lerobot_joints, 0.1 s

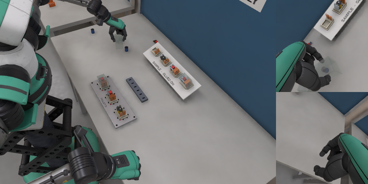R joints 91 112 -74 126 99 -60 -1, 378 -410 182, 0 0 -100, 96 26 0, 14, tips 15 26 124, 15 67 126, 7 44 74, -10 40 66, -21 39 59. L joints 118 92 -110 129 66 -62 41, 446 321 126, 1 1 -100, -100 3 -1, 20, tips 15 -22 124, 16 -71 125, 6 -45 63, -11 -43 56, -22 -42 51. Torso joints 256. Base. Camera 361 -641 846, 13 62 -77, 98 -18 2
{"right_j1.pos": 90.7, "right_j2.pos": 112.4, "right_j3.pos": -74.1, "right_j4.pos": 125.5, "right_j5.pos": 99.0, "right_j6.pos": -60.3, "right_j7.pos": -1.4, "right_grip.pos": 15, "right_thumb_x.pos": 15.3, "right_thumb_y.pos": 26.4, "right_thumb_z.pos": 124.1, "right_index_x.pos": 14.9, "right_index_y.pos": 67.3, "right_index_z.pos": 125.6, "right_middle_x.pos": 6.6, "right_middle_y.pos": 43.6, "right_middle_z.pos": 74.3, "right_ring_x.pos": -9.9, "right_ring_y.pos": 39.9, "right_ring_z.pos": 66.0, "right_little_x.pos": -21.0, "right_little_y.pos": 39.0, "right_little_z.pos": 59.4, "left_j1.pos": 117.6, "left_j2.pos": 91.9, "left_j3.pos": -109.8, "left_j4.pos": 129.4, "left_j5.pos": 66.1, "left_j6.pos": -62.1, "left_j7.pos": 41.3, "left_grip.pos": 21, "left_thumb_x.pos": 15.2, "left_thumb_y.pos": -22.5, "left_thumb_z.pos": 124.1, "left_index_x.pos": 16.1, "left_index_y.pos": -71.0, "left_index_z.pos": 125.4, "left_middle_x.pos": 6.3, "left_middle_y.pos": -44.7, "left_middle_z.pos": 62.5, "left_ring_x.pos": -10.5, "left_ring_y.pos": -43.0, "left_ring_z.pos": 55.7, "left_little_x.pos": -22.2, "left_little_y.pos": -42.3, "left_little_z.pos": 51.0, "t1.pos": 255.5, "forward.pos": 0.0, "left.pos": 0.0, "turn_left.pos": 0.0}

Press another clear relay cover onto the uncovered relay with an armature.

{"right_j1.pos": 90.7, "right_j2.pos": 112.4, "right_j3.pos": -74.1, "right_j4.pos": 125.5, "right_j5.pos": 99.0, "right_j6.pos": -60.3, "right_j7.pos": -1.5, "right_grip.pos": 14, "right_thumb_x.pos": 15.5, "right_thumb_y.pos": 26.2, "right_thumb_z.pos": 124.1, "right_index_x.pos": 14.8, "right_index_y.pos": 67.0, "right_index_z.pos": 125.5, "right_middle_x.pos": 5.7, "right_middle_y.pos": 43.5, "right_middle_z.pos": 73.7, "right_ring_x.pos": -10.0, "right_ring_y.pos": 40.4, "right_ring_z.pos": 65.4, "right_little_x.pos": -20.6, "right_little_y.pos": 39.0, "right_little_z.pos": 59.5, "left_j1.pos": 116.1, "left_j2.pos": 84.2, "left_j3.pos": -108.2, "left_j4.pos": 135.5, "left_j5.pos": 60.6, "left_j6.pos": -68.7, "left_j7.pos": 59.5, "left_grip.pos": 6, "left_thumb_x.pos": 17.8, "left_thumb_y.pos": -50.2, "left_thumb_z.pos": 115.2, "left_index_x.pos": 19.0, "left_index_y.pos": -42.4, "left_index_z.pos": 116.0, "left_middle_x.pos": 6.3, "left_middle_y.pos": -44.8, "left_middle_z.pos": 62.5, "left_ring_x.pos": -10.8, "left_ring_y.pos": -43.3, "left_ring_z.pos": 55.3, "left_little_x.pos": -21.9, "left_little_y.pos": -42.2, "left_little_z.pos": 51.0, "t1.pos": 255.5, "forward.pos": 0.0, "left.pos": 0.0, "turn_left.pos": 0.0}
